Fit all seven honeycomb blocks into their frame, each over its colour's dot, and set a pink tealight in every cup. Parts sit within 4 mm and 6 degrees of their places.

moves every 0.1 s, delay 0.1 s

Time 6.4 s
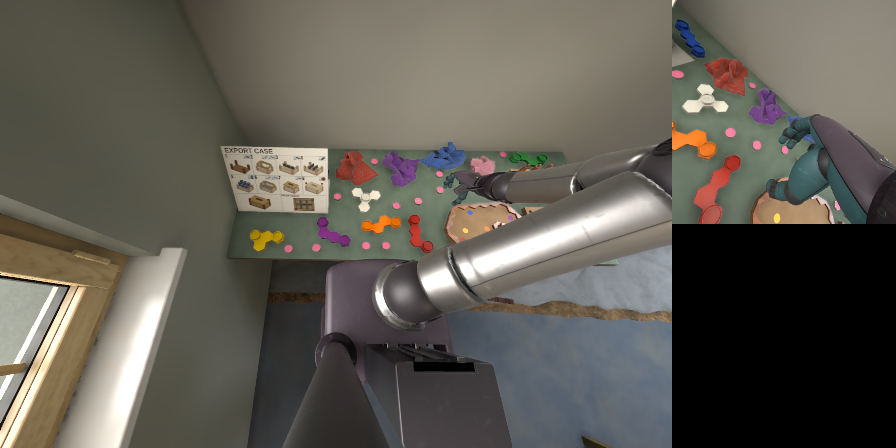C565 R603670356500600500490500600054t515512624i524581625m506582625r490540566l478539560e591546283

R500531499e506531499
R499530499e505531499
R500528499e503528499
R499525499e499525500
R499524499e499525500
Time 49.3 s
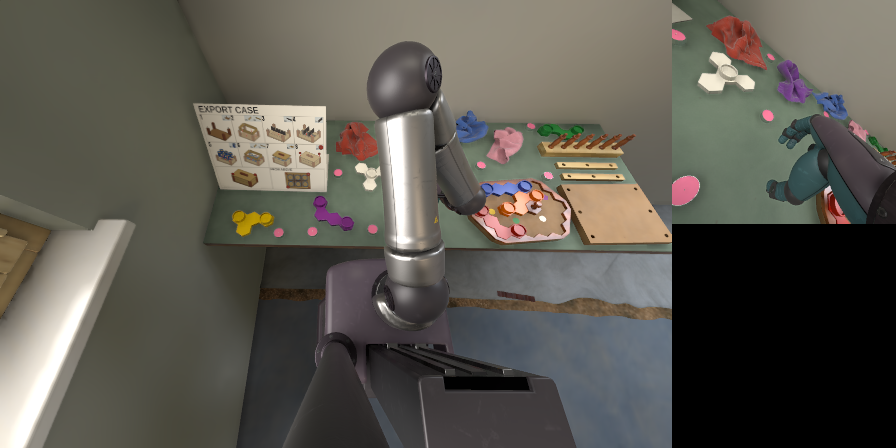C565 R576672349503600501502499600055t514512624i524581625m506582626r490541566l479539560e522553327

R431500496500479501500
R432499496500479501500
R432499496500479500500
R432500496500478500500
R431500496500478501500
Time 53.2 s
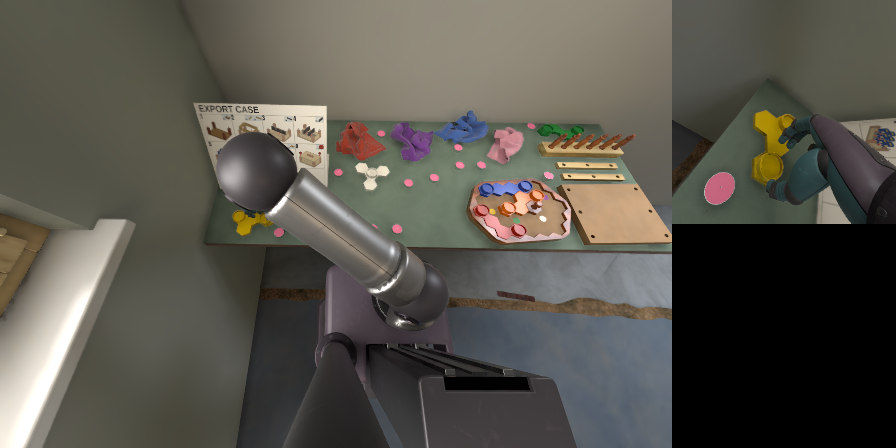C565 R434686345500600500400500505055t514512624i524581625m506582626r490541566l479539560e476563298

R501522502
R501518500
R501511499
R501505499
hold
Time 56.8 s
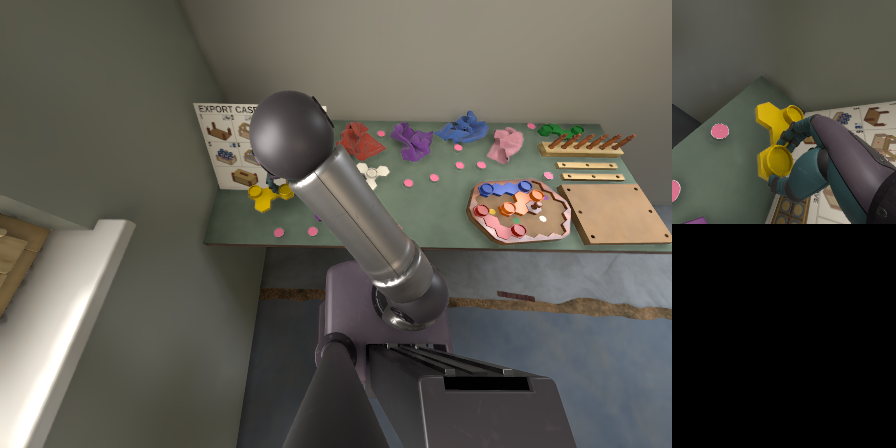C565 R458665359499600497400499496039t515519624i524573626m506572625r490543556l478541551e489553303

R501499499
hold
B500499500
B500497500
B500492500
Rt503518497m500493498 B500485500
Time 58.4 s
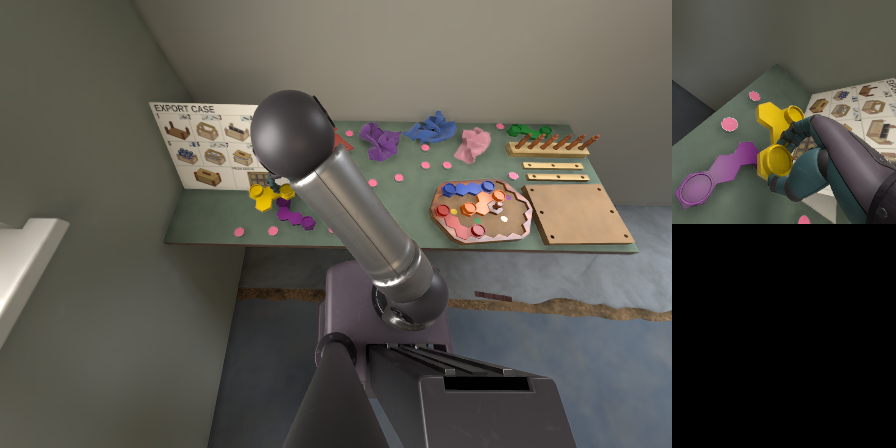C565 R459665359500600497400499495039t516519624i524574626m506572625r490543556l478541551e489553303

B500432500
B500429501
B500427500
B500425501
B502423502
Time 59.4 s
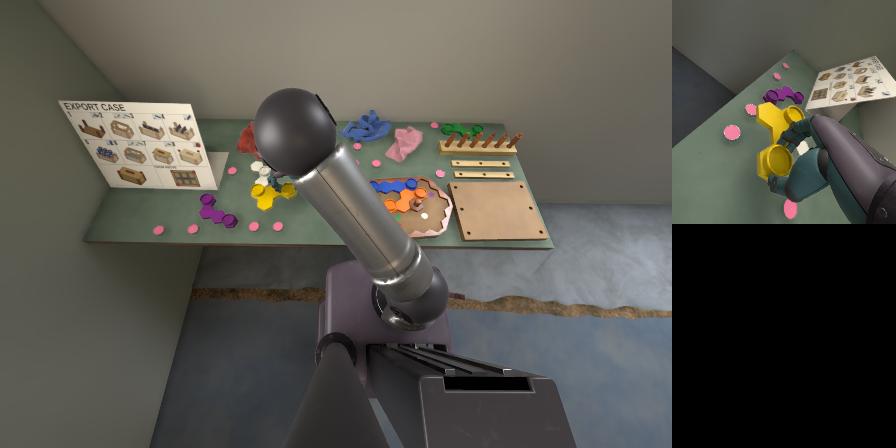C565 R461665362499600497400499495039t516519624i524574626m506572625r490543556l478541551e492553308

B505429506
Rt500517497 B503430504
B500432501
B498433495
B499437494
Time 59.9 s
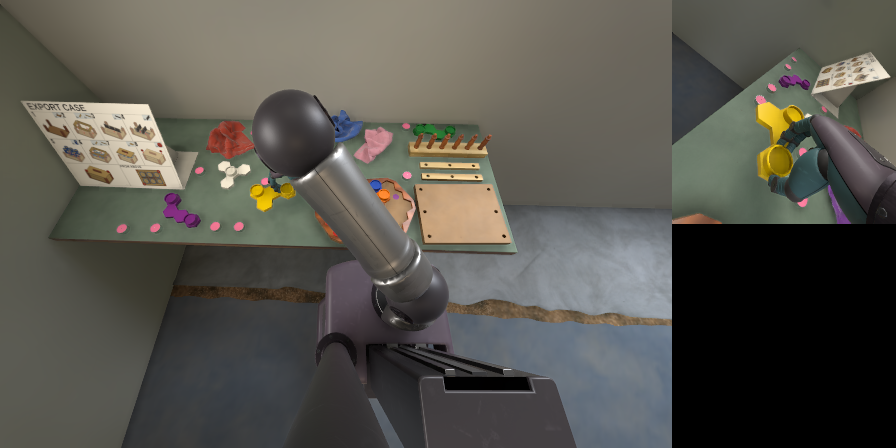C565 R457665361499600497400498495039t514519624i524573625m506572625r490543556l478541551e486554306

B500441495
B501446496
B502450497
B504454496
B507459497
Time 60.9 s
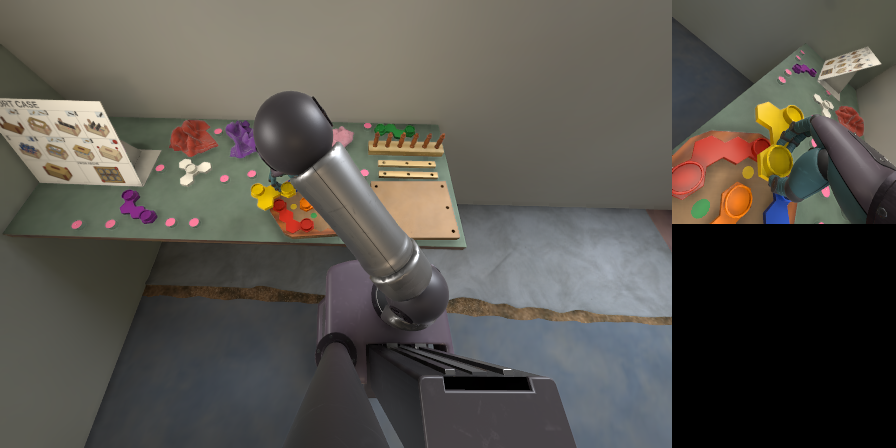C564 R459665366499600497400499495039t514519624i524573625m506572625r490543556l478541551e489556315

Rt502518497i498490498
hold
hold
hold
hold
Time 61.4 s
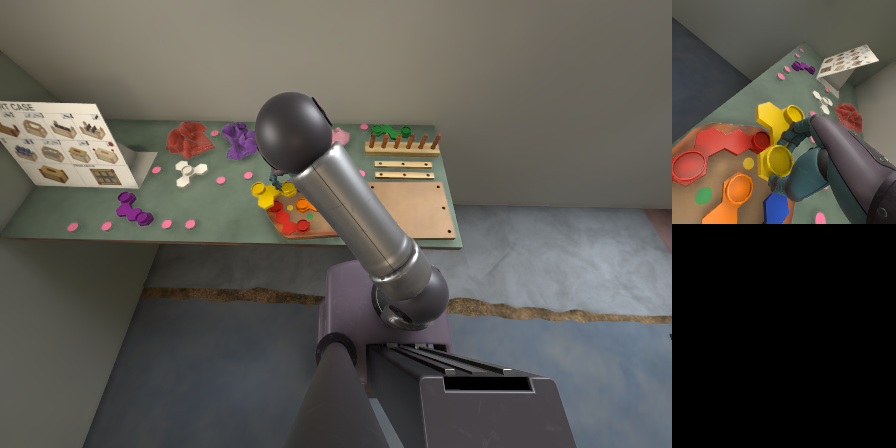C564 R460666368499600496400499495039t515519624i524573625m506572625r490543556l478541551e489558318

hold
hold
hold
R509502505
R517503510499499500500
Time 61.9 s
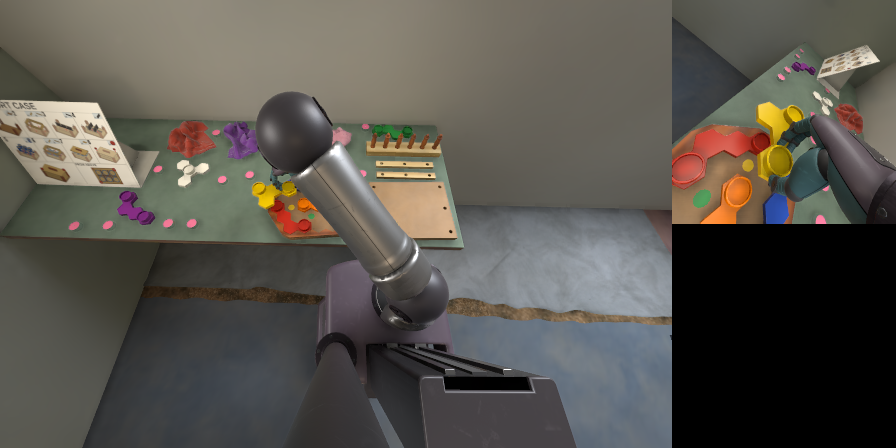C564 R460666368499600497400499495039t515519624i524573625m506572625r490543556l478541551e490557318

R530507517
R537512523499498501500
R538524523e507504512
R533534520499498500500
R520536513
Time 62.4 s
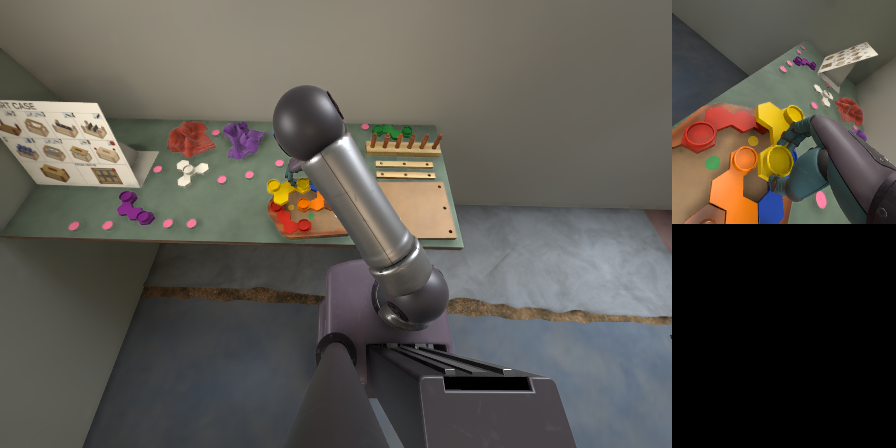C564 R474673375499600495400498493039t515519624i524573625m506572625r490543556l478541551e493563328

R510530508
R503518504
R501509502
hold
hold
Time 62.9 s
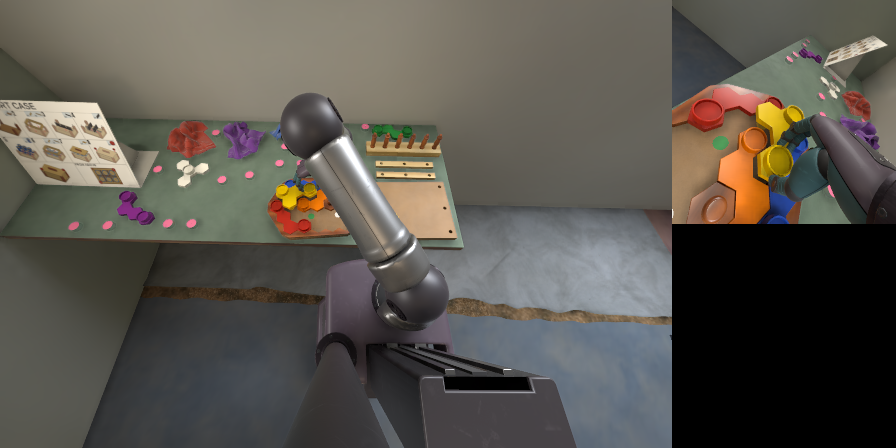C564 R477680376499600495400499493039t515519624i524573625m506572625r490543556l478541551e493568332

R500501503
R500502503t503518496m501494499
R499505504501500501500
R498509504
R498512504
R499512503
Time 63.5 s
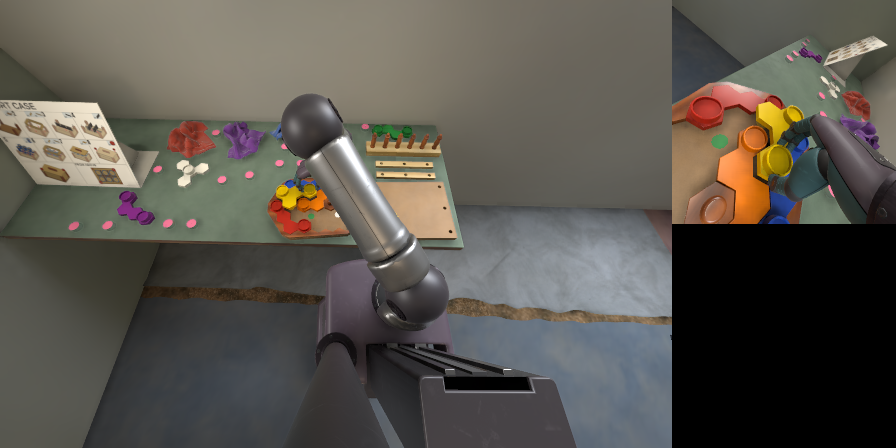C564 R476682377499600496400498493039t516519624i524574626m506573626r490543556l478541551e493570334

R499509502
R500505502
hold
hold
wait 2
R500502503t501517497m500493498
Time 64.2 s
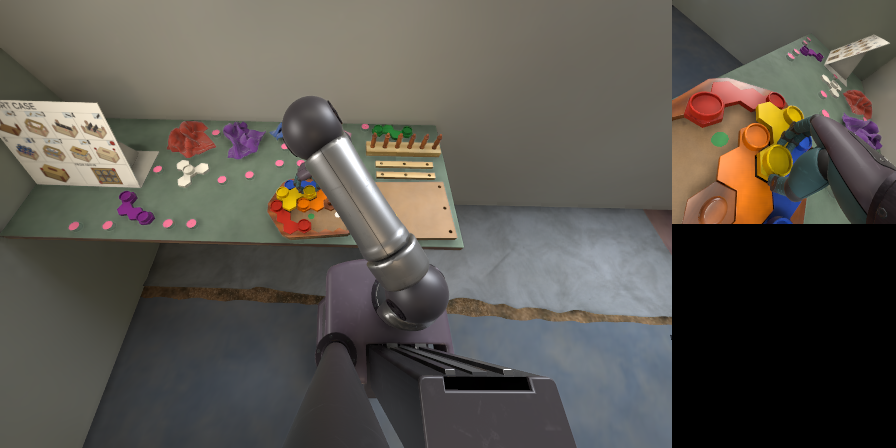C564 R476684377499600496400498493039t516519624i524574626m506573626r490543556l478541551e493571334

R499503505
R498503506
hold
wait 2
R502500501501499501500e495483483
R503499499
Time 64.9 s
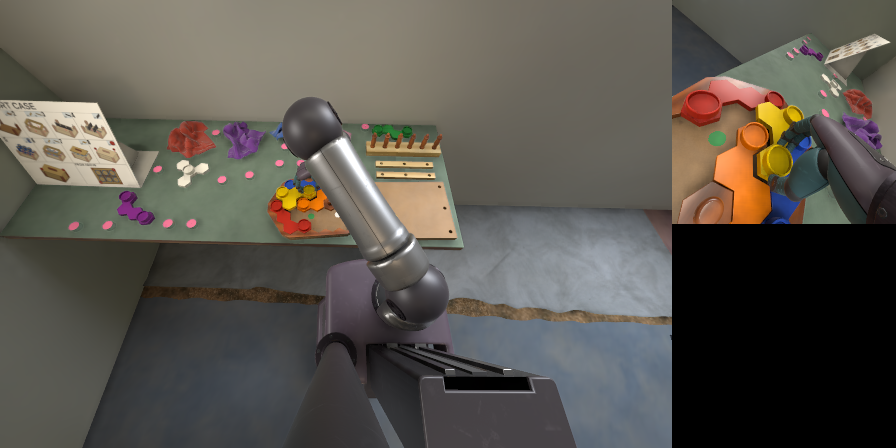C564 R476685377498600496400498492039t515519624i524574626m506573626r490543556l478541551e493572335

R503499499501499501500
hold
hold
hold
R500502503
R499504503500501501500
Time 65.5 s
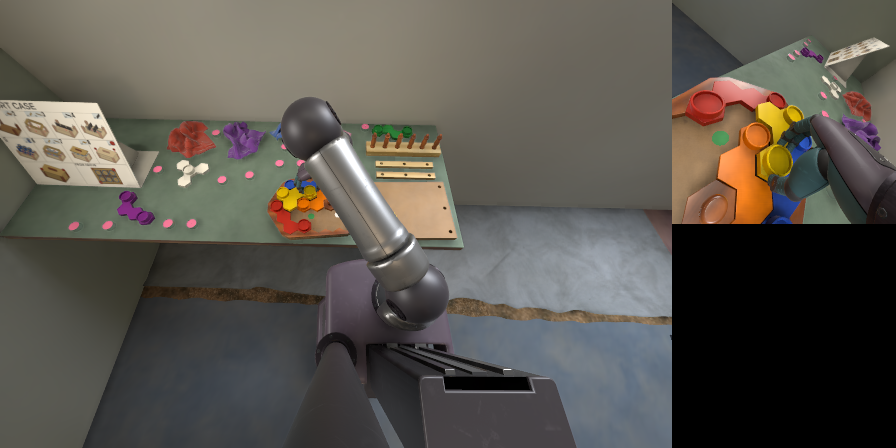C564 R476685377498600497400498491039t515519624i524574626m506573626r490543556l478541551e493571334

R499506503
R500507502
R500506502
R501505502
R501504502
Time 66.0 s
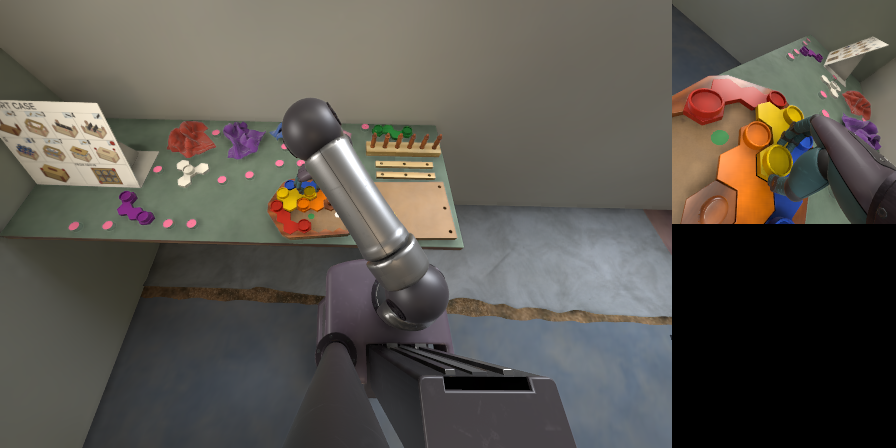C564 R476686377497600497400497492039t515519624i524574626m506573626r490543556l478541551e493573335

R501506502
R500507502
R500508503
R499507503t500517496
R500506503
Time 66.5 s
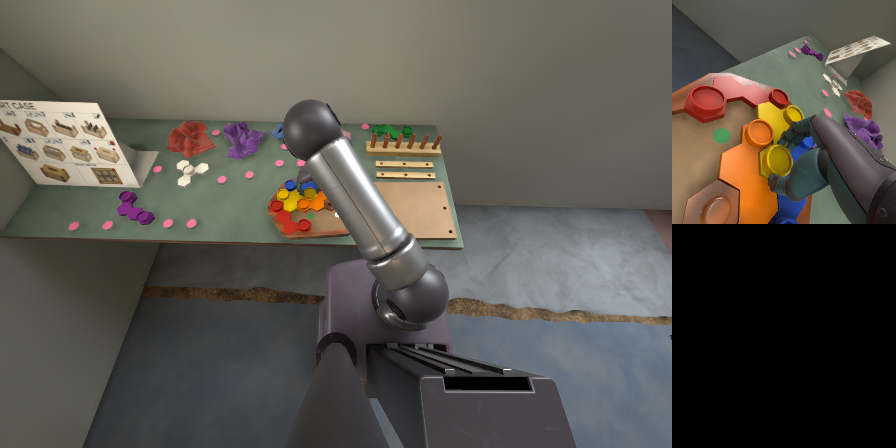C564 R476689377497600497400497492039t515519624i524574626m506573626r490543556l478541551e493574336

R500505503
R500504503
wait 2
Rt501513498i499492499m500494499
Rt500504500i500497500m500498500
Rt500499500i500501500m500501500
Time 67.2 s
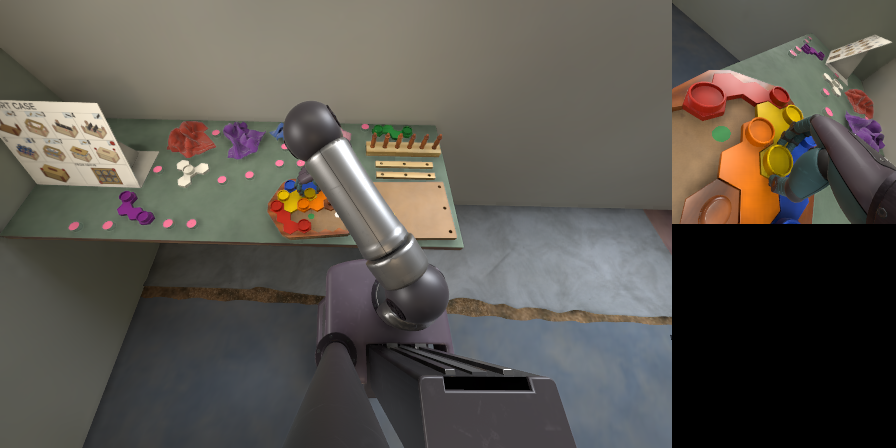C564 R476690377497600497400497492041t514518624i524574626m506573626r490543556l478541551e493575337

Rt500497500i500503500m500503500
Rt500495500i500505500m500505500
Rt500492500i500508500m500509500r500498504l500500503
Rt501492500i500505500m500507500r500499504l500499503
Rt501493500m500504499r500498507l501498506
Rt501495500l500499504
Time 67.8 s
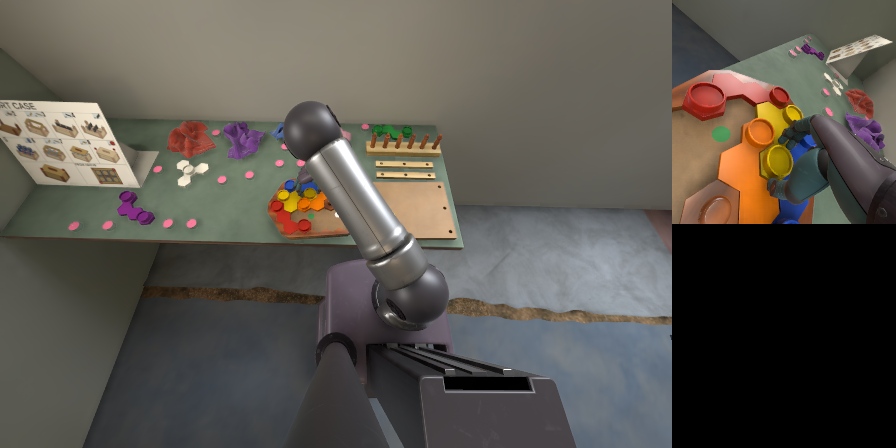C564 R476690377497600497400497492056t515512624i524582626m506582626r490541559l478541554e493575336

Rr500500504l500500503
R501500502m500499500r500500502l500500502
R501491502r500500502
R502479504501501500500t500499500r500500502
R508465510504506500500t500503500r500500502l501500501e503456468
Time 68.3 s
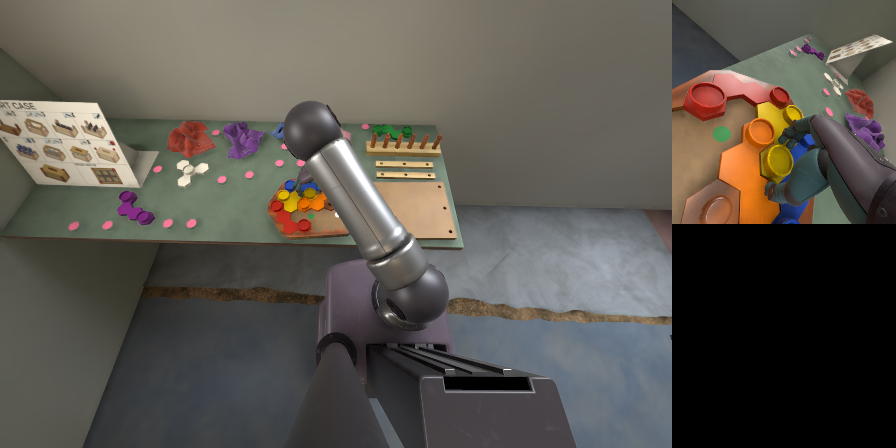C564 R476688377497600497400497492059t515508624i524582626m506581625r490540565l478540558e493573335

R516457518507511499500t500504500e506451464
R528461530510515499500e509455468
R536471539511517498500l500499501
R543484546511518497500
R544491547510517496500
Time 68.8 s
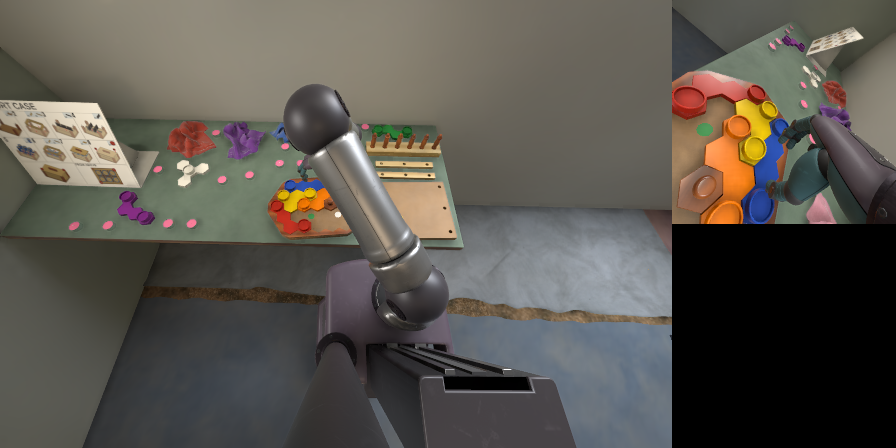C564 R486673387499600509401499510055t515512624i524582626m506581625r490541566l479539559e497563331

R538496541509514496500
R529498532507510497500
R517500520504506498500
R509501511
Re496485482
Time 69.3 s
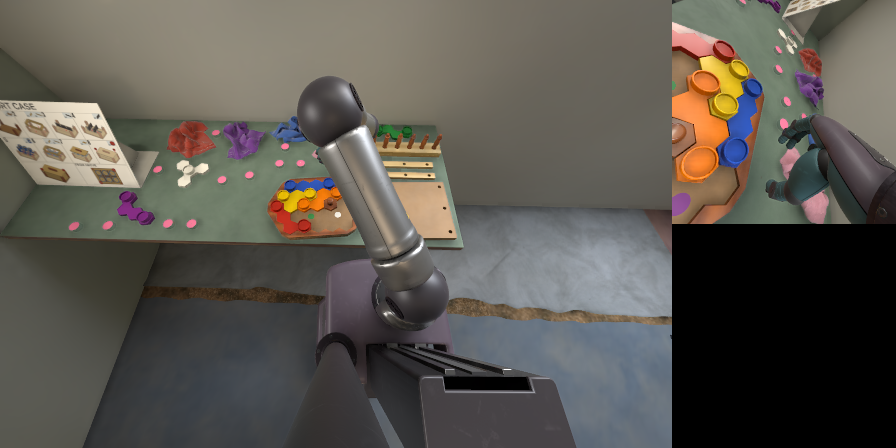C564 R499671400506598519404501527055t515512624i524582626m506581625r490541566l479539560e501563334

R501501503
hold
hold
hold
B504492500
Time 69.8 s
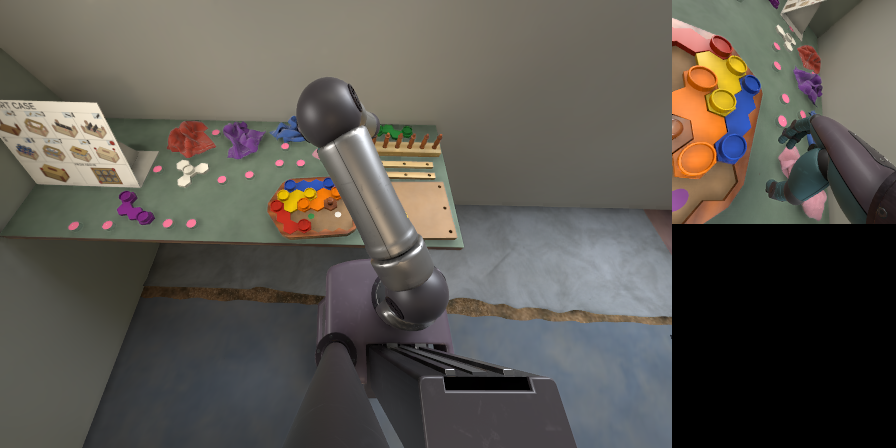C564 R500671401507598519404501527055t515512624i524582626m506581625r490541566l479539560e500563334

B511478499
B519463496
B524453494
B524450496
B520455498
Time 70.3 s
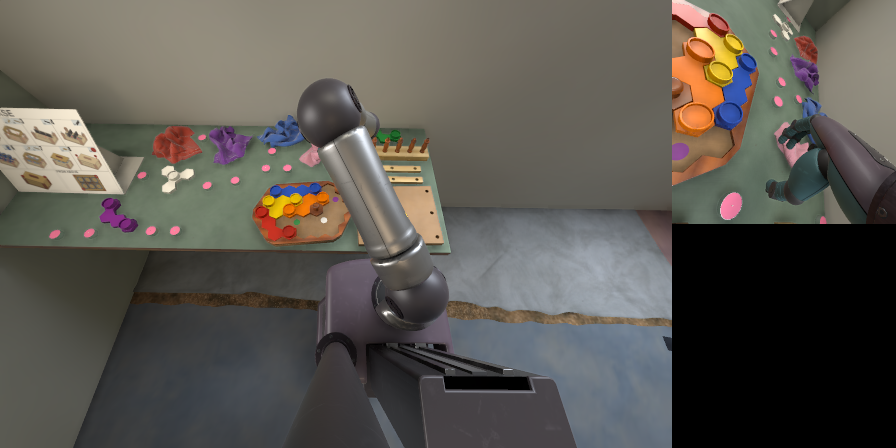C565 R502673399508598517404503527055t515512624i524582626m506581625r490541566l479539560e505564330

B514466499
B505478495
hold
hold
hold
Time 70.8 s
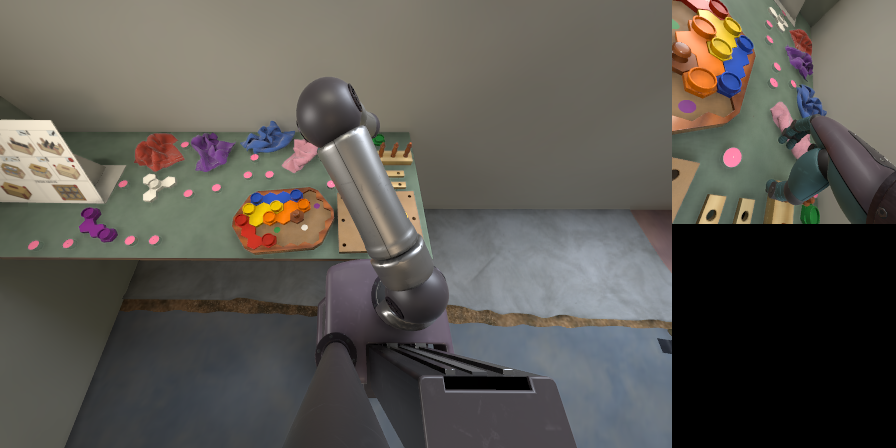C564 R498671402506598519404501527055t515512624i524582626m506581625r490541566l479539560e498565335

hold
hold
R503500504
hold
hold
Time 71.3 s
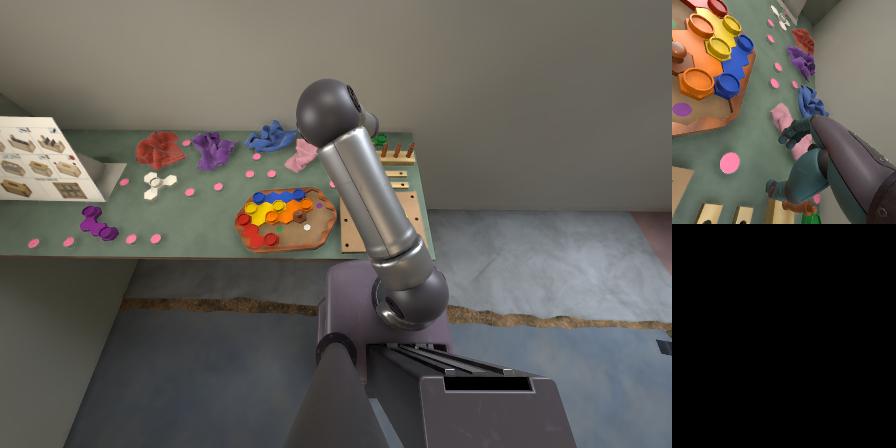C564 R499671402506598519404501527055t515512624i524582626m506581625r490541566l479539560e499565336

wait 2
R506492506500503500500
R512482512500506500500
R525476526500511500500
R536477538500515500500
R546483548500517500500e512488497
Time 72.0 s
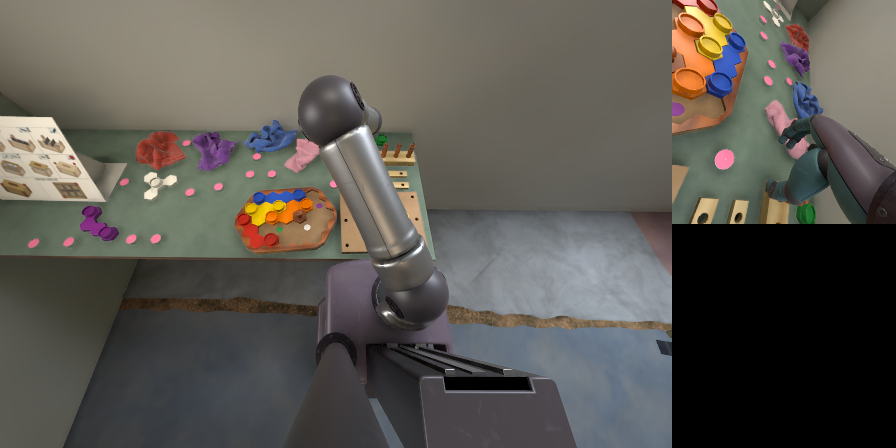C564 R506664408508598518407501537055t515512624i524582626m506581625r490541566l479539560e502563336

R549489551500518500500e512494502
R551495553500518500500e513498506
R551497553501519500500e514500507
R552499553501519500500e515502509
R552501553501519500500e515504509
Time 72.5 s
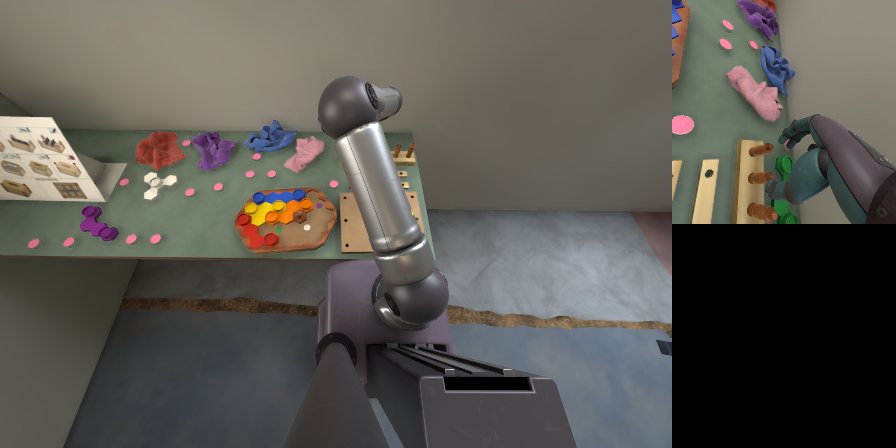C564 R525661426512598515419501558055t515512624i524582626m506581625r490541566l479539560e510572346

R551505554501518500500e517507511
R551509554501518500500e518510512
R550517553501518500500e518515513
R548525551501519500500
R541539545501519500500
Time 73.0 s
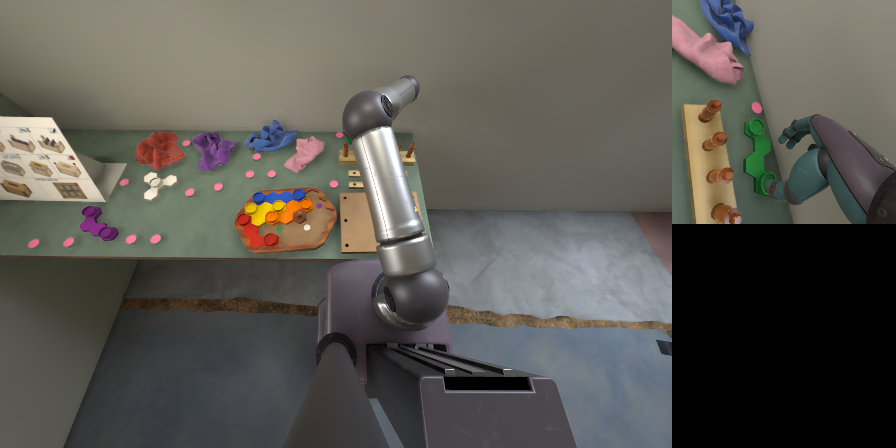C564 R546665447515598511438501578055t515512624i524582626m506581625r490541566l479539560e521589358

R533549537502517500500
R522551525502513499500
R512544516501508499500e493503499
R505528511e488491496
hold
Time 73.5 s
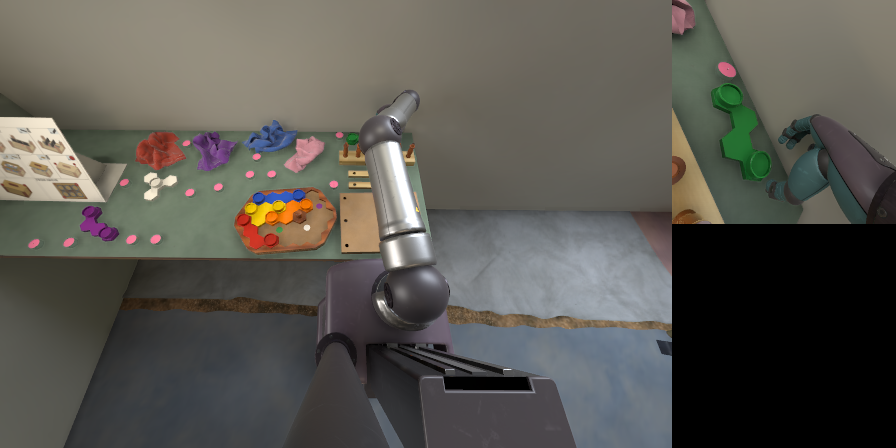C564 R556684456517598509455500589055t515512624i524582626m506581625r490541566l479539560e528605362

R503504507
hold
hold
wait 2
R504501506
hold
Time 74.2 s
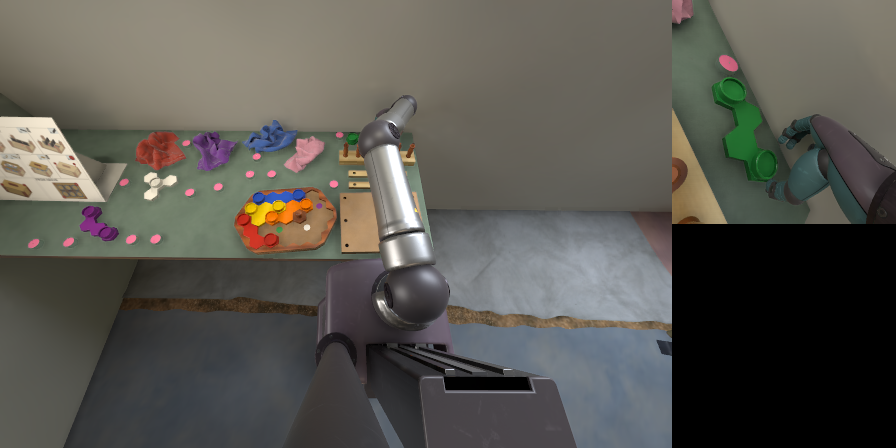C564 R556686457518598509455500589055t515512624i524582626m506581625r490541566l479539560e528606362

R504501505
hold
hold
hold
R503507508
R503514508
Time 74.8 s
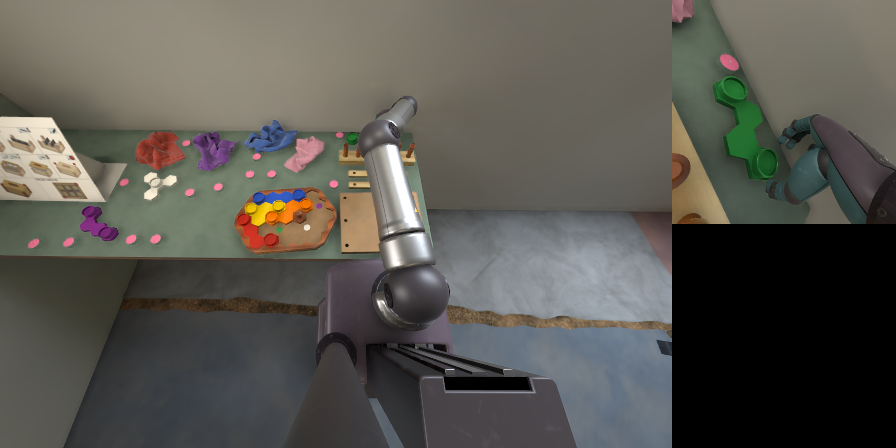C564 R556686456518598509455500589055t515512624i524582626m506581625r490541566l479539560e528606362

R503521508
R503523508
R503519508
R503512508501500500500
hold
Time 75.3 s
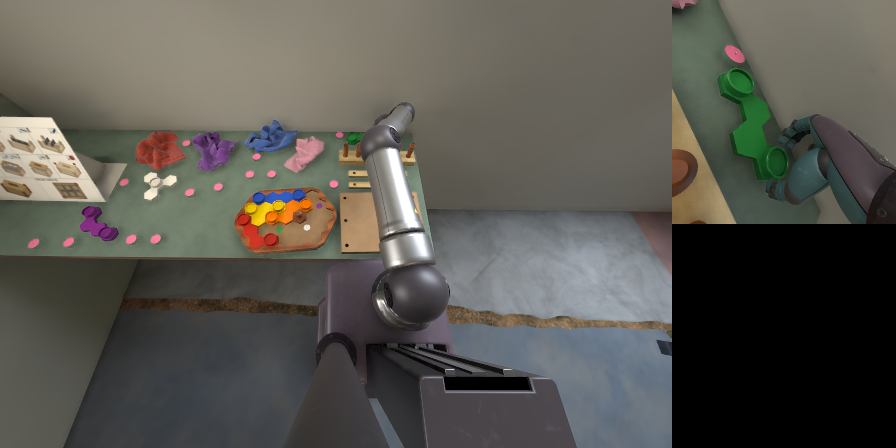C564 R556693456518598509455500589055t515512624i524582626m506581625r490541566l479539560e530611363

hold
hold
Rt500505500i500495500m500495500
hold
Ri500495500m500495500
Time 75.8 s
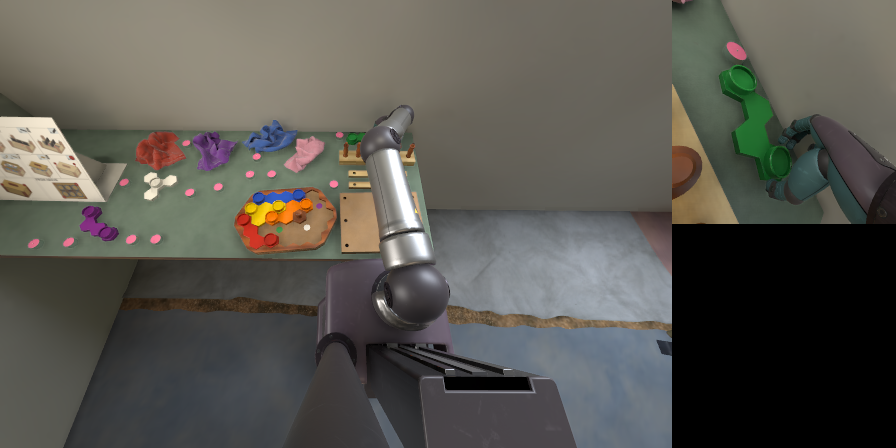C564 R556694457518598510455499589048t515515624i524578626m506578625r490541566l479539560e529611363

Rt500504500i500494500m500495500
Rt500504500i500494499m500495500
Ri500493499m500495500
Rt500504499i499497499m500498499
R504501507t501517497i499492499m500494498r500500498l500501498
Rt502529493i498487497m500489496r500500497l501500497
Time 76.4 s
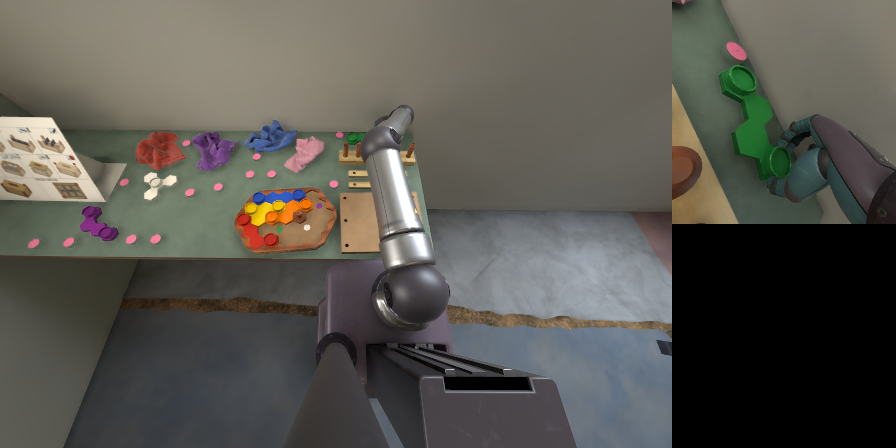C564 R556694456518598510455499589040t515517624i524573625m506573625r490541566l478539559e530611363

Rt503532491i498484496m499486495l501501497
Rt503532491i498482496m499484495r500500497l501501497
Rr500500497
Rl500500498
Rr500500497l500500498
hold
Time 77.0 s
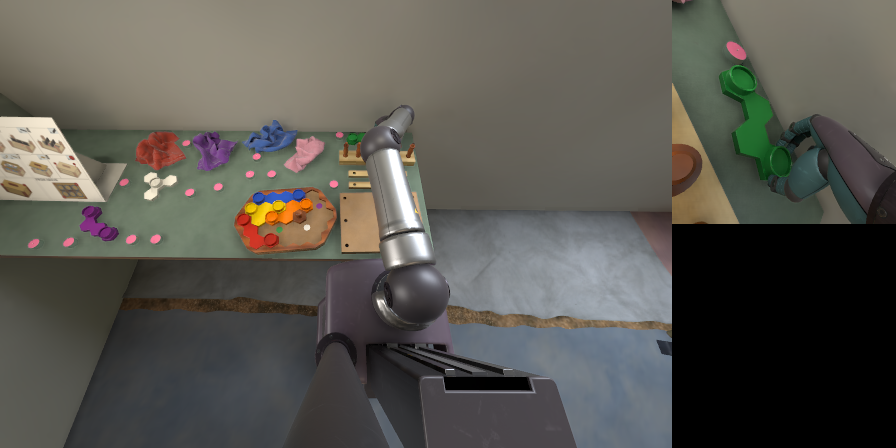C564 R556694456518598510455499589038t515519624i524572626m506571625r490540559l479540554e530611363

Rt503533490r500501497l500501498
R503499507
R503489507
R503475507r500501498l500501498e481456493
R501456505
R499443502499501500500
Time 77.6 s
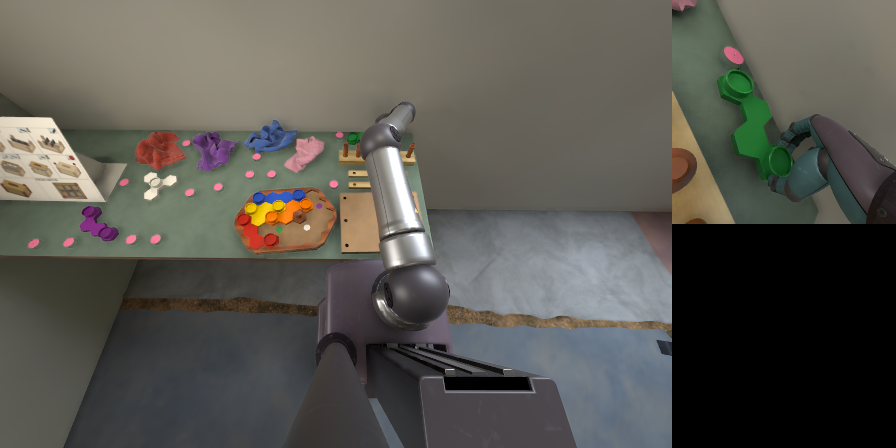C564 R556687456518598510455499589038t515519624i525572626m505572625r490542557l478542551e528606362

R493437494499501501500r499501499
R488440485499502501500e462423472
R481447473499502501500e456421464
R474456464499502501500e453422456
R469467456498502501500e454425450
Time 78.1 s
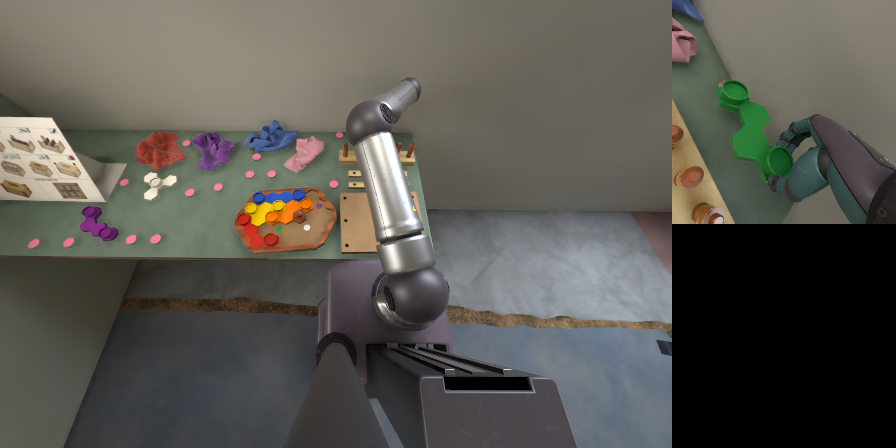C564 R550663447517598509457499590038t515519624i525572626m505572625r490543556l478542551e516585355

R466477452498502501500e456430445
R465487449498502501500e460435442
R464493448499502501500e464439439
R463498447499502501500e469443437
R462499447499503501500e474446434
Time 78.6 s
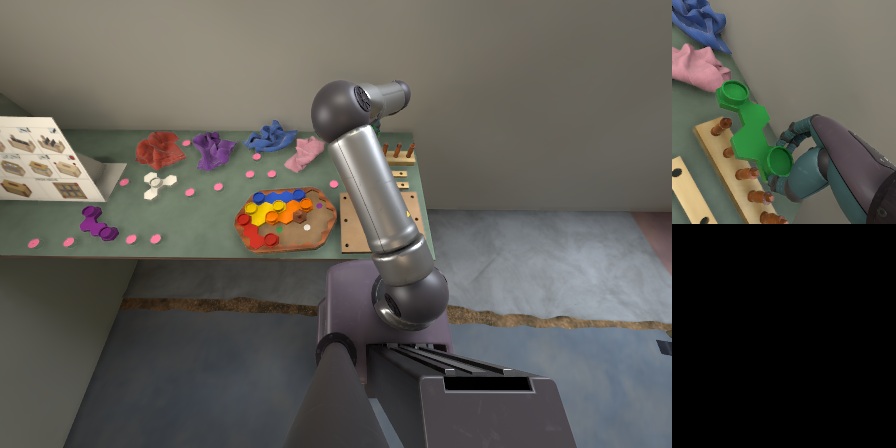C564 R534656425515599507460499592038t515519624i525572626m505572625r490543556l478542551e501567339

R462500447e479449432
R463500447498502501500e484451430
R463500447499502501500e489453429
R463499447499502501500e494454427
R462499447499502501500e500455425
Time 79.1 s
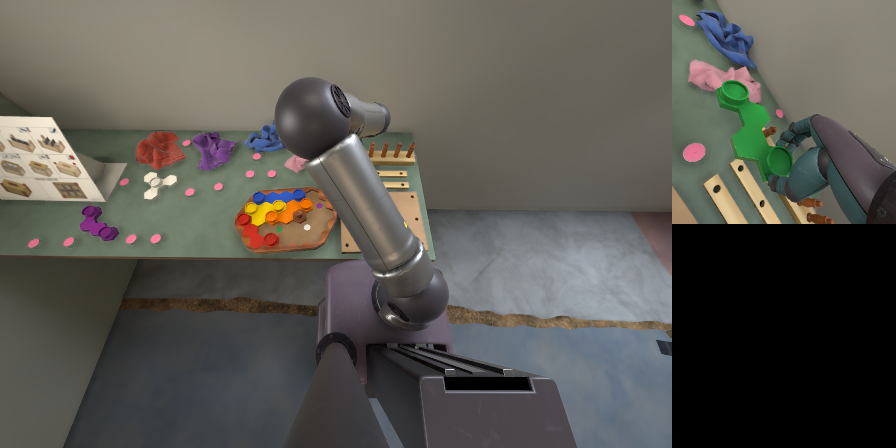C564 R517656401513599506463500593038t515519624i525572626m505572625r490543556l478542551e493554319

R464499449499502501500e506458426
R468499457499502501500e511462432
R475499467e514467440
R485499481
R493499493
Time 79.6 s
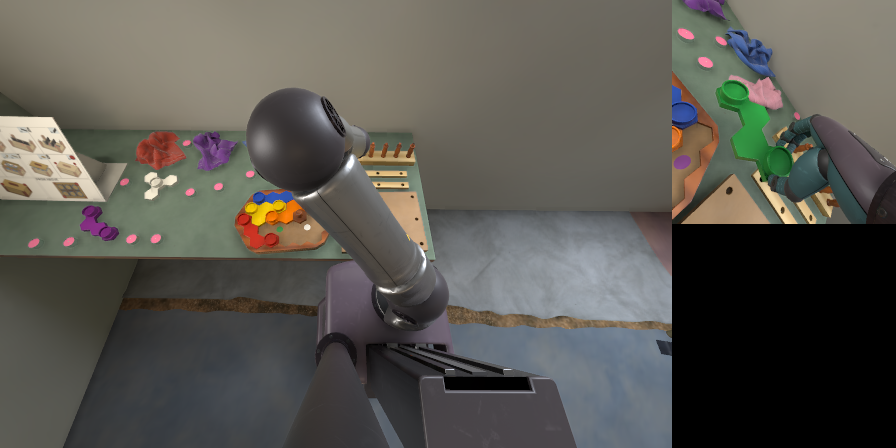C564 R504656381513599504465500594038t515519624i525572626m505572625r490543556l478542551e492546303

hold
hold
hold
R499498505e529475477
R498497506501500501500e543468481
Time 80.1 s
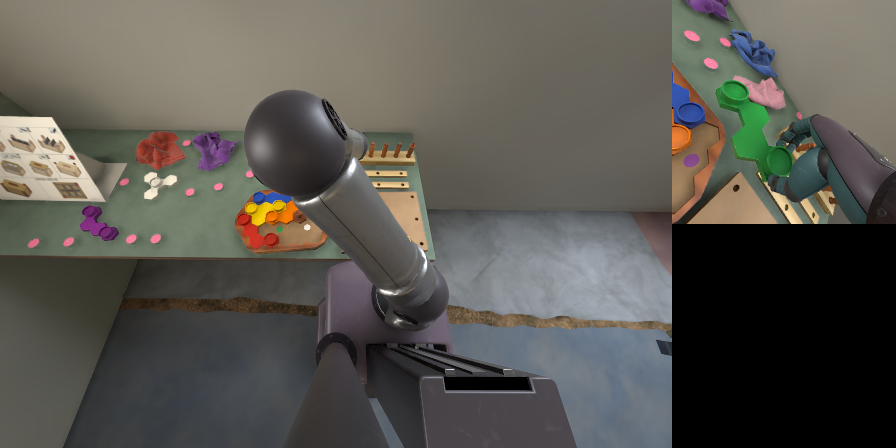C564 R504656381513599504465501594038t515519624i525572626m505572625r490543556l478542551e493545303

R498496507e553465484
R499495506502500500500e554467483
R499494505e550471482
Re544474480
R500495505e535479478
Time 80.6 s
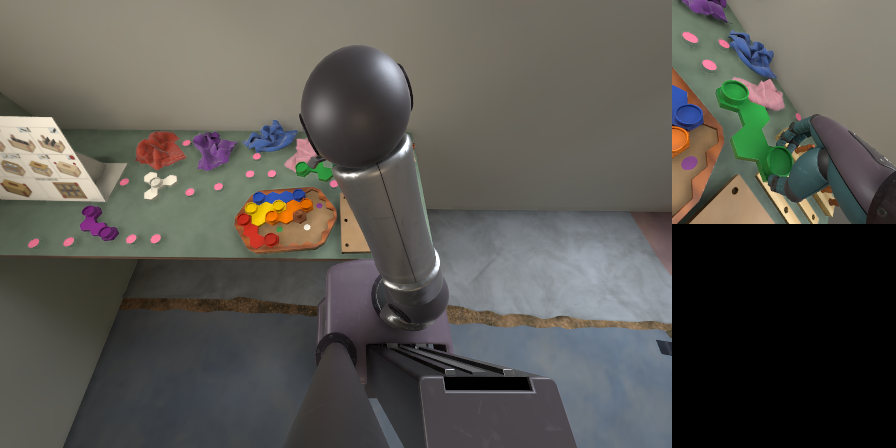C564 R504656382512599506465499594038t515519624i525572626m505572625r490543556l478542551e509538308

Re526482477
R501496506
R501496506t502532490i497482495m501486495e513486473
R502497505e508487472
Re505488471
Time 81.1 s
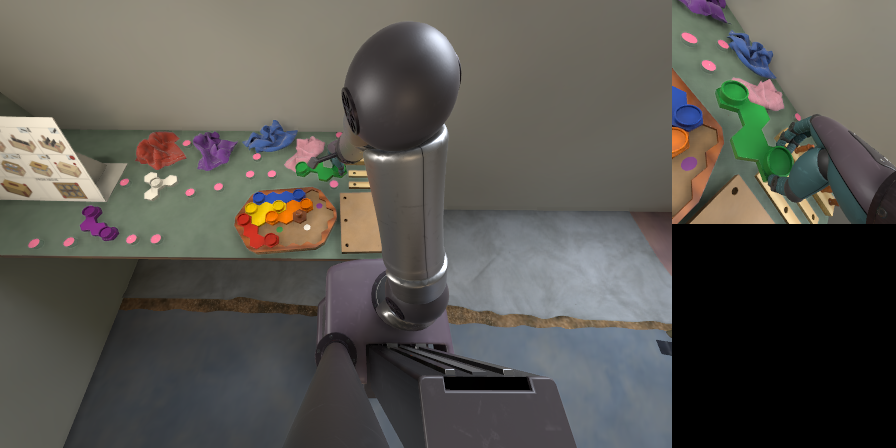C564 R504656382512599506466499594038t515519624i524572626m506572625r490543556l478542551e517536310

R502497505
hold
hold
R502498506
R501498507 B498500500
R500498510 B496499500
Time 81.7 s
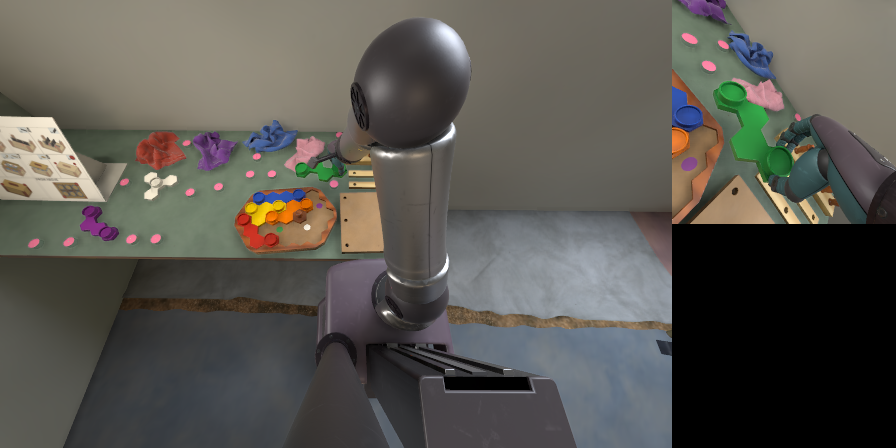C564 R504656382512599506465499594038t514519624i524572626m507572625r490543556l478542551e518536310

R499498512 B493497499
R499497515 B491496499
R498497517499499499500 B489496499
R497497519t504532490 B487496499
R496498520 B486495499
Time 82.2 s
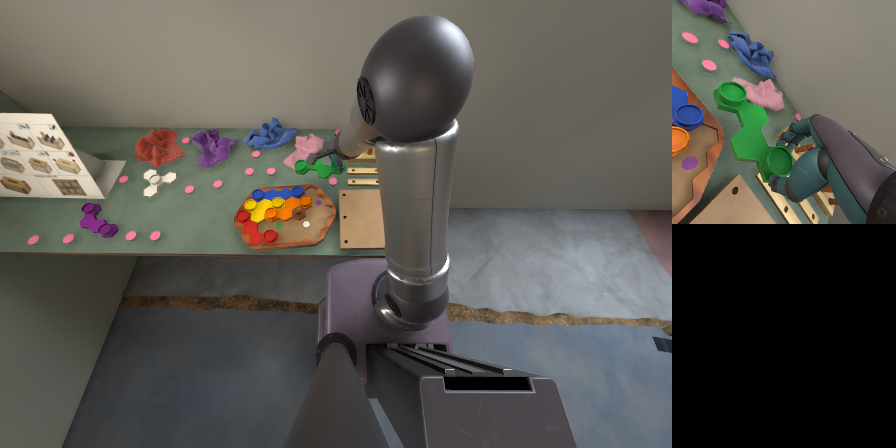C564 R503656386512599505465500594038t515519624i524572626m507572625r490543556l478542551e523537312

R496498519 B486495499
R496497518 B486495499
R497497518 B486495499
R498497516 B488496499
R500497513 B490497499
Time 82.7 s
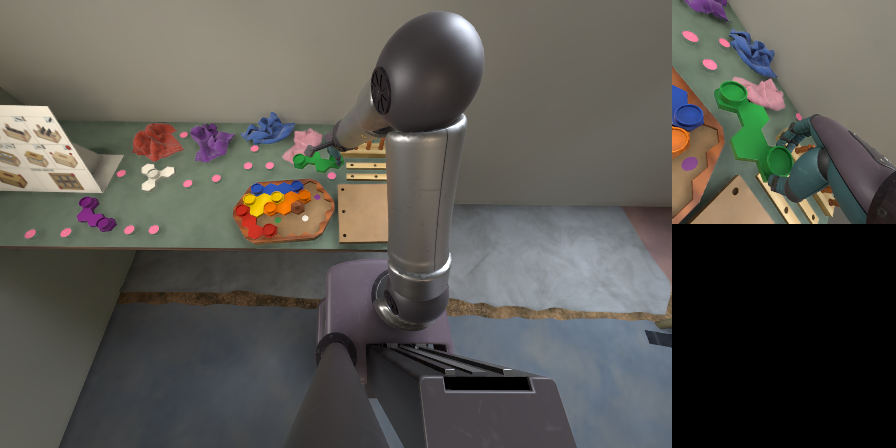C564 R503655389513599505465500594038t515519624i524572626m507572625r490543556l478542551e529537312

R501497510 B492497500
R500498508 B494497501
hold
R501500504
hold
